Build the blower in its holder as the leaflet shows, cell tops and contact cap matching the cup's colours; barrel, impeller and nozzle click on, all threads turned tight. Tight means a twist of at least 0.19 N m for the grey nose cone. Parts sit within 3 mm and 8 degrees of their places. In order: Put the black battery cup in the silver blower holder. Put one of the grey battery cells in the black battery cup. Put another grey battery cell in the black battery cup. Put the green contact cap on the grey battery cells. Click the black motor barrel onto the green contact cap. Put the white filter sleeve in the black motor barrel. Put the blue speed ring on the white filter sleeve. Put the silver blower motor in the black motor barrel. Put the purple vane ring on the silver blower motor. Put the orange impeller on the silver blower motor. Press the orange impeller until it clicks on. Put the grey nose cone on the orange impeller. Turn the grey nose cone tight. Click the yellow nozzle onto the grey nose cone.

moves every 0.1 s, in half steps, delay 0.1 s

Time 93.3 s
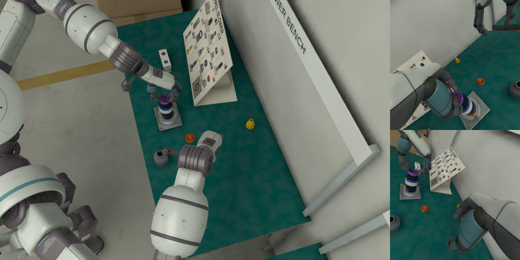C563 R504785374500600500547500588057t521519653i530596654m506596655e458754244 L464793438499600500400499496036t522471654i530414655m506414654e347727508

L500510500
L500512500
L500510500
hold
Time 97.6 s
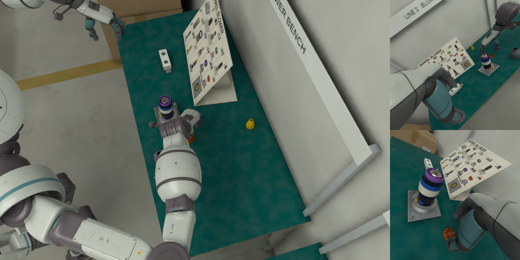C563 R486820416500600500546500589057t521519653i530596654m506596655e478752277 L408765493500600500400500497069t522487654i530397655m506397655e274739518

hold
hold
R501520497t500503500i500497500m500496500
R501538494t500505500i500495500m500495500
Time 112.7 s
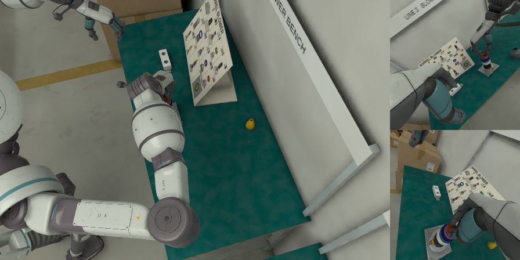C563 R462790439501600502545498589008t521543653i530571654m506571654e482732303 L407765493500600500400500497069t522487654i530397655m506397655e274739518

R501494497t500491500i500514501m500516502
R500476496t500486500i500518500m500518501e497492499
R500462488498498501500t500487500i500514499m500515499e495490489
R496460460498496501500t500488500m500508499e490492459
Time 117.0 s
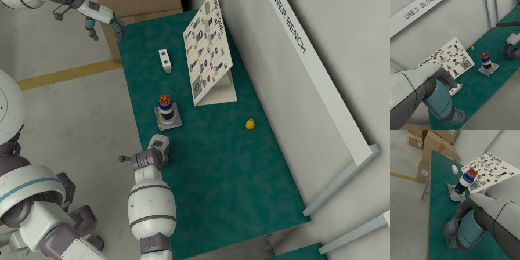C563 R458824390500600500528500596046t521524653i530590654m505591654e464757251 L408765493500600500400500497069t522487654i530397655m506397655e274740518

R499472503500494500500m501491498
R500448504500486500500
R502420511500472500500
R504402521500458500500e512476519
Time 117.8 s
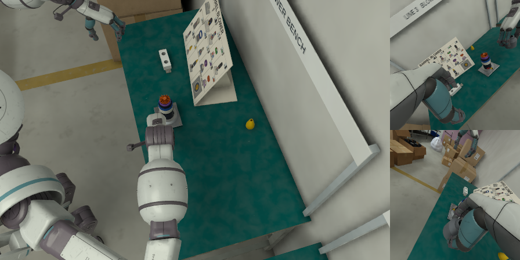C563 R459794399500600500481500598046t521524653i530590654m506591655e468749258 L408765493500600500400500497069t522487654i530397655m506397655e274739518

R509426587498432501500e554466629
R508438594499432503500
R509452603499436503500
R509468606500442500500
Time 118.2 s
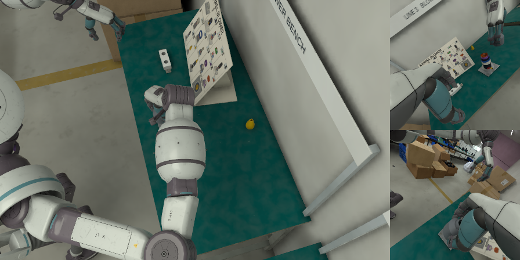C563 R460779417500600500435500576046t521524653i530590654m506591655e479740284 L408765493500600500400500497069t522487654i530397655m506397655e274739518

R506490598500454500500
R505508582500466500500
R505524552499478498500
R501532523499488498500e505516537
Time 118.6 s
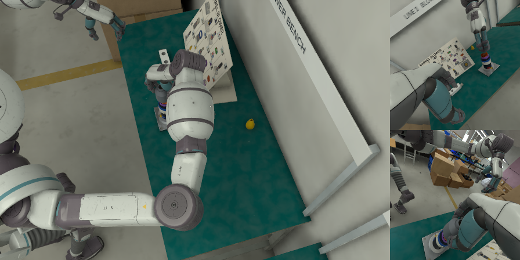C563 R462778437499600500415499552046t521524653i530590654m506591655e484738314 L408765493500600500400500497069t522487654i530397655m506397655e274739518

R502526506e504518509
R500512500502498499500
hold
hold
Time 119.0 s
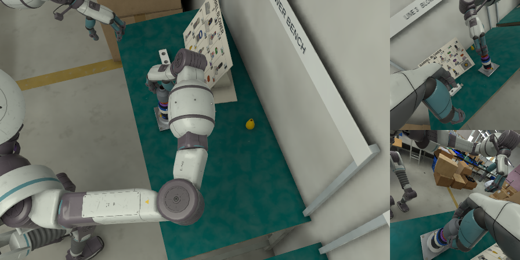C563 R462782438500600500413500549046t521524653i530590654m506591655e485740318 L408765493500600500400500497069t522487654i530397655m506397655e274739518

hold
hold
hold
R503508501
R501514502501500502500
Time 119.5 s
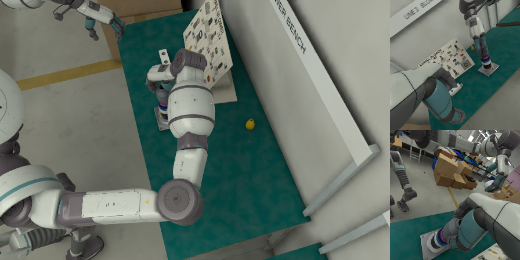C563 R462782438500600500413500549046t521524653i530590654m506591655e485740318 L408765493500600500400500497069t522487654i530397655m506397655e274739518

R500516500
R500510500t503523496
R500508500
R500510500
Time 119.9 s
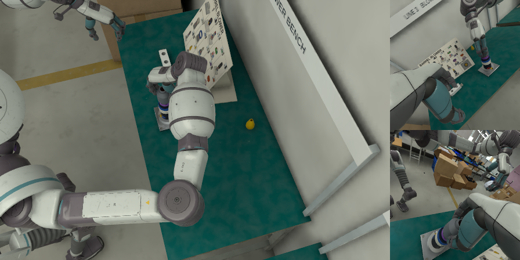C563 R462785439499600501413499549046t521523653i530590654m506591655e485742318 L408765493500600500400500497069t522487654i530397655m506397655e274739518

R500520500
R500528500
R500530500
R500526500
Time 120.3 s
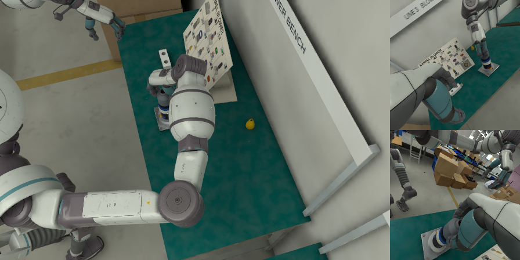C563 R462790439499600501413499549046t522523653i530590654m506590655e486743318 L408765493500600500400500497069t522487654i530397655m506397655e274739518

R500516500
R500506500
hold
R500504500
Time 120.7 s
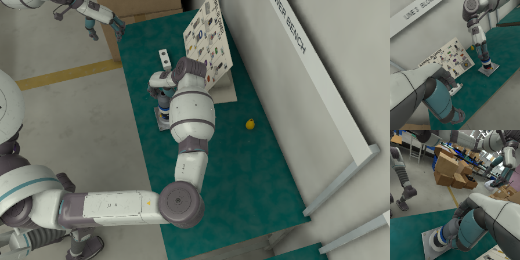C563 R462792439499600501413499549046t522523653i530590654m506590655e486744318 L408765493500600500400500497069t522487654i530397655m506397655e274739518

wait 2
R500504500500526500500
R498504501500552500500
R498504501501570502500e492482436
R498502501503580501500
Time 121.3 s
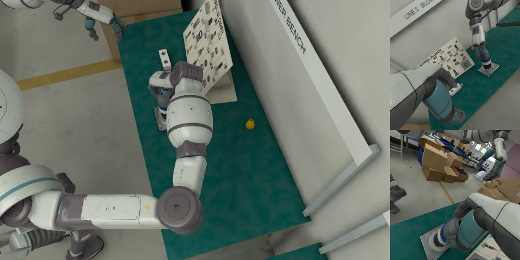C563 R462792439500600500428500569046t522523653i530590654m506590655e485742313 L408765493500600500400500497069t522487654i530397655m506397655e274739518

R499502503503580501500
R498502504503574501500e484456456
R498500504502570499500
R499500503502568499500e483450485
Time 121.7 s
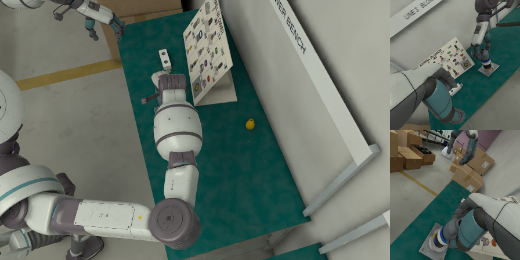C563 R461792440499600500476500597046t522523653i530589654m506590654e482734303 L408765493500600500400500497069t522487654i530397655m506397655e274739518

R499500503502566499500
R499500503502566499500e488460508
R500500504502570499500e502496518
R500500504502574499500e514528529
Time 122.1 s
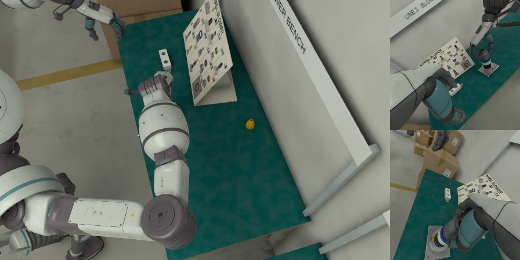C563 R462793440500600500525500597046t521523653i530589654m506590655e479724302 L408765493500600500400500497069t522487654i530397655m506397655e274739518

R503500505501578497500e518538550
R503498505501586497500e509506573
R502498506501592497500
R502498506501596497500e491460604
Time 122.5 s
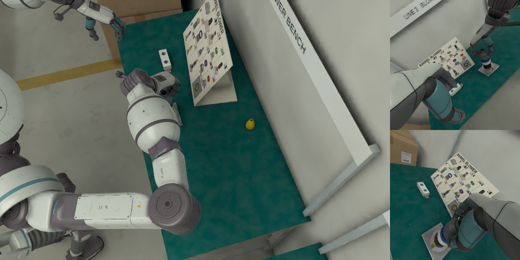C563 R462793440499600501576500566046t521523653i530589654m506590655e482729311 L408765493500600500400500497069t522487654i530397655m506397655e274739518

R502498503498596497500
R502498503498580497500e487474594
R502498503498558497500
R503498501499532498500
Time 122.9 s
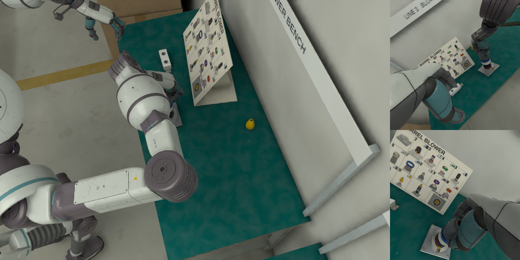C563 R463793441500600501600500509046t521523653i530589654m506590654e480722330 L408765493500600500400500497069t522487654i530397655m506397655e274739518

R500498500
hold
hold
Rt501517497i500490498m500494498
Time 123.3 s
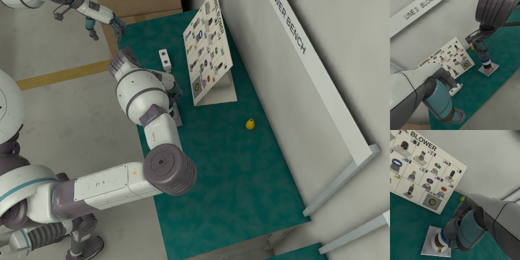C563 R463793441501600500600499500046t521523653i530589654m506590654e479721335 L408765493500600500400500497069t522487654i530397655m506397655e274739518

Rt500505500i500497500m500498500
Rt500499500i500501500m500501500
hold
Ri500501500m500501500
Rt501500500i500501500m500501500
Rt500497500i500503500m500503500
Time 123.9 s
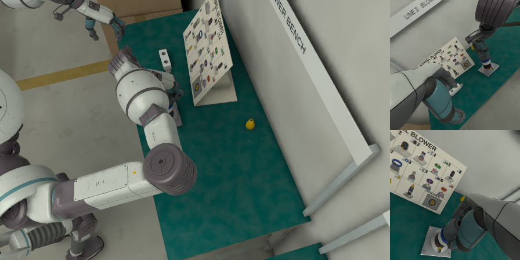C563 R463793441501600500600499500051t521521653i530591655m506592655e479721335 L408765493500600500400500497069t522487654i530397655m506397655e274739518

R500500500500496500500t500494500i500508500m500508500
R500500500500476500500t500495500i500506500m500507500
R497500499500450500500t500498500m500504500e510514449
R496500498500426500500t500501500
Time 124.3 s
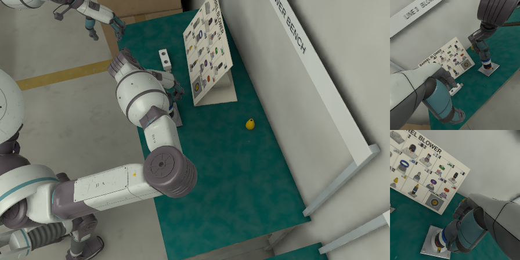C563 R463792441501600500599499513062t521516653i530598655m505599655e479721333 L408765493500600500400500497069t522487654i530397655m506397655e274739518

R497500495500410500500m500499500e514536400
R497500495501404502500
R498502497501404502500
R498500497504412502500e493506419
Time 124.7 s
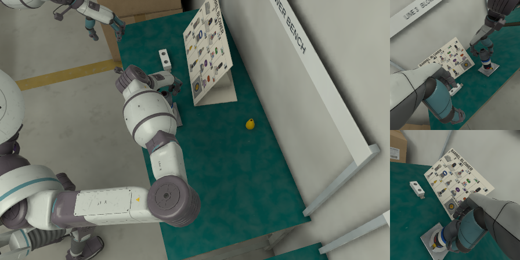C563 R462793441501600499571500570061t521517653i530598655m505599655e482727315 L408765493500600500400500497069t522487654i530397655m506397655e274739518

R500500496504420502500
R500498496502426503500
R502502496502430503500
R502502499502432503500
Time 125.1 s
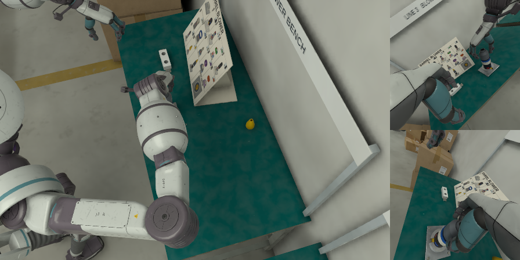C563 R461792440501600500520500598061t521517653i530598655m505599655e481729302 L407765493500600500400500497069t522487654i530397655m506397655e274739518

R502502496501432502500e510542494
R501500497501432502500
R501502497499432503500e514546522
R501500497499426503500
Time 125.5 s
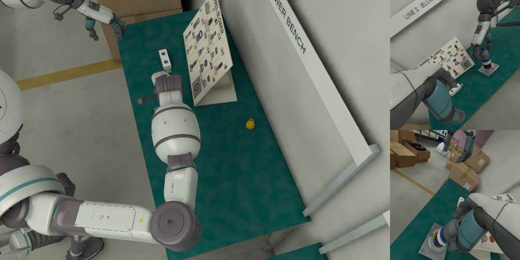C563 R462792439501600501470499595061t521517653i530598655m505599655e483736301 L408765493500600500400500497069t522487654i530397655m506397655e274739518

R501502497499420503500e516548554
R502502499499422503500
R502502499497434502500e508512561
R502500499497452502500
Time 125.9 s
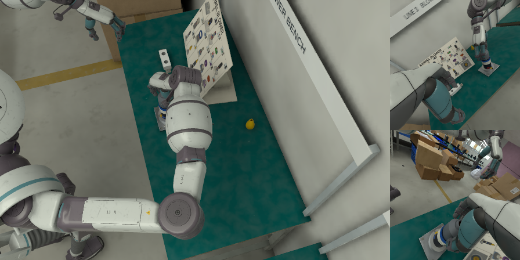C563 R462793439499600502424498565061t521517653i530598655m505599655e485745310 L408765493500600500400500497069t522487654i530397655m506397655e274739518

R498500501498476501500
R498500501
hold
hold
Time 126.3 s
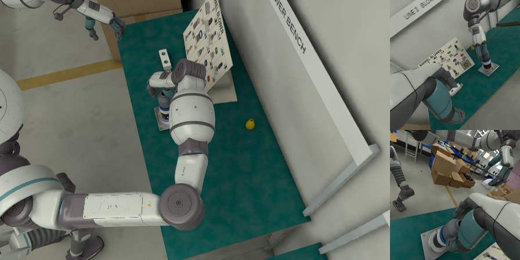C563 R462792439499600502415498552061t521517653i530598655m505599655e486746316 L408765493500600500400500497069t522487654i530397655m506397655e274739518

hold
R500500500
hold
Rt500503500i500497500m500496500
Rt500505500i500495500m500494500
Ri500495500
